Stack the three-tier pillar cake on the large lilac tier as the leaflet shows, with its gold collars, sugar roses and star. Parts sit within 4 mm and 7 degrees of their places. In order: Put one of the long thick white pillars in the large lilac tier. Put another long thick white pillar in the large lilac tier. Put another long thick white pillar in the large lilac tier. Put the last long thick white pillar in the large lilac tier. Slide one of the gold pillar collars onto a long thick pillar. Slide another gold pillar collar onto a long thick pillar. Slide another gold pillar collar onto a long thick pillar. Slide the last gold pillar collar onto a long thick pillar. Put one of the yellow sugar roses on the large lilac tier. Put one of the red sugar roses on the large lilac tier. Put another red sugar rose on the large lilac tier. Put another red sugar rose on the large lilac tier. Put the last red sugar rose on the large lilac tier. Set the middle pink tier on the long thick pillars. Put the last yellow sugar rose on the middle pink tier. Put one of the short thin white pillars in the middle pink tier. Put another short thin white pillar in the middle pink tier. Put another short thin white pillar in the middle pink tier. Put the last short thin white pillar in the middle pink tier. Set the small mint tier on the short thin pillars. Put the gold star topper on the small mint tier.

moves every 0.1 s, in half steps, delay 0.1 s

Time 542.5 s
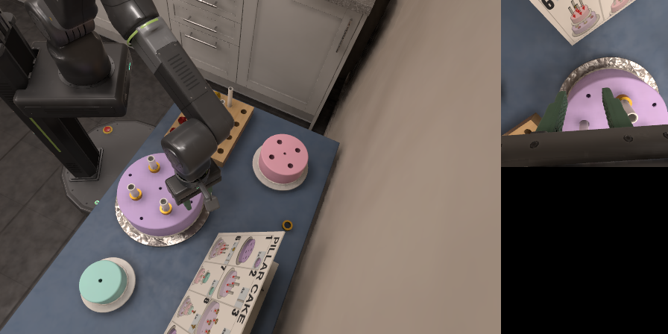C561 R490677317504600495419500441044e444558379

R595542500492500494500
R595542500492500494500
R595540500495500495500
R595540500495500495500
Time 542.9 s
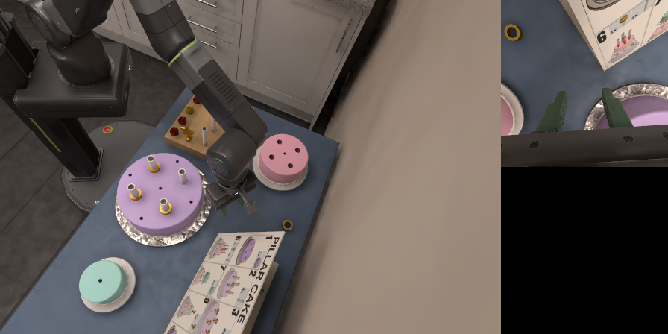C561 R511686316507599490419500441044e457569378

R595540500492500494500
R595540500492500494500
R593540501492498494500
R593540501492498494500
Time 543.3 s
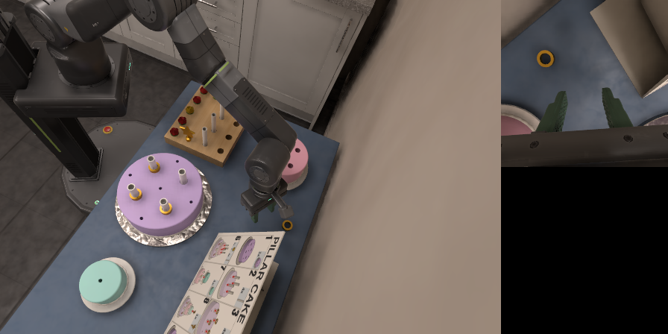C561 R532695316510598485419500441044e469583378

R588540500494500493500
R576542501495500495500
R545540500495500497500
R515532501
